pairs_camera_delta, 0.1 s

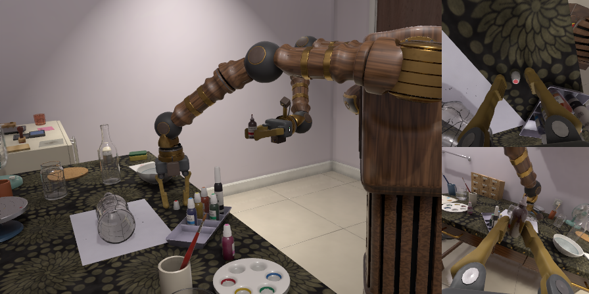R 95 -38 1115, -77 20 -60, -63 -16 76, 22. L -123 147 1051, 6 97 24, 98 -11 17, 36. Camera 418, -6 -97 -25

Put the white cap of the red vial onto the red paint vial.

R: position x=+0 y=+0 z=+0 grip=-5 | L: position x=+0 y=+6 z=+2 rotation rx=+0.0 ry=+0.0 rz=+0.1
